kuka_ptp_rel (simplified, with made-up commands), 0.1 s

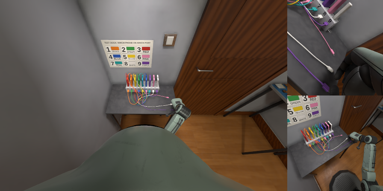R joints 40 2 115 18 -78 -45, 505 -267 815, 8 -25 -97, 100 6 6, 6, tips 22 38 129, 24 74 131, 8 52 89, -13 49 79. Torso joints 604. Base. Camera 102 1 1573, 58 1 -82, 2 -100 0

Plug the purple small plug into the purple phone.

GRIP(5.6)
